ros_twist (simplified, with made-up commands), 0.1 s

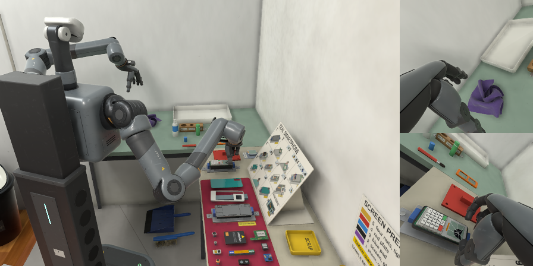R 390 -503 45, 0 0 -100, 97 22 0, 23, tips 17 19 108, 26 74 109, 6 44 75, -13 40 67. L 601 78 268, 0 0 -100, -100 0 0, 96, tips 17 13 122, 29 -106 123, 6 -107 125, -18 -107 121. Base. Camera -794 -786 792, 84 30 -45, 33 -94 -2

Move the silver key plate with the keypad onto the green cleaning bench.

right_twist: {linear: {x: 0.002, y: 0.008, z: -0.042}, angular: {x: 0.00, y: 0.00, z: 0.00}}
right_gripper: {position: 0.024}
right_thumb: {thumb_x: 0.000, thumb_y: 0.000, thumb_z: 0.000}
right_index: {index_x: 0.000, index_y: 0.000, index_z: 0.000}
right_middle: {middle_x: 0.000, middle_y: 0.000, middle_z: 0.000}
right_ring: {ring_x: 0.000, ring_y: 0.000, ring_z: 0.000}
left_twist: {linear: {x: 0.000, y: 0.000, z: 0.000}, angular: {x: 0.00, y: 0.00, z: 0.00}}
left_gripper: {position: 0.096}
left_thumb: {thumb_x: 0.000, thumb_y: 0.000, thumb_z: 0.000}
left_index: {index_x: 0.000, index_y: 0.000, index_z: 0.000}
left_middle: {middle_x: 0.000, middle_y: 0.000, middle_z: 0.000}
left_ring: {ring_x: 0.000, ring_y: 0.000, ring_z: 0.000}
cmd_vel: {linear: {x: 0.000, y: 0.000}, angular: {z: 0.00}}
